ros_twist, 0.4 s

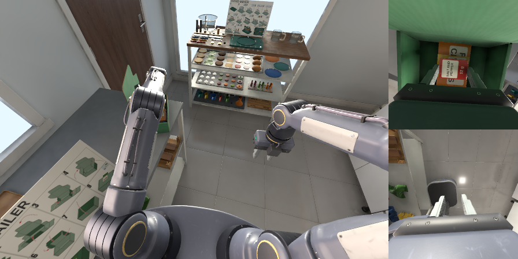R 365 -201 182, 0 0 -100, -1 -100 0, 40. L 648 330 70, -8 27 -96, 96 28 0, 69. Base. Head 8 52. Camera 48 10 705, 61 9 -79, 14 -99 0

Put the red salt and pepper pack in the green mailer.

right_twist: {linear: {x: 0.000, y: 0.000, z: 0.000}, angular: {x: 0.00, y: 0.00, z: 0.00}}
right_gripper: {position: 0.040}
left_twist: {linear: {x: -0.002, y: 0.007, z: -0.034}, angular: {x: 0.00, y: 0.00, z: 0.00}}
left_gripper: {position: 0.066}
cmd_vel: {linear: {x: 0.000, y: 0.000}, angular: {z: 0.000}}
head: {pan: 0.00, tilt: 0.00}
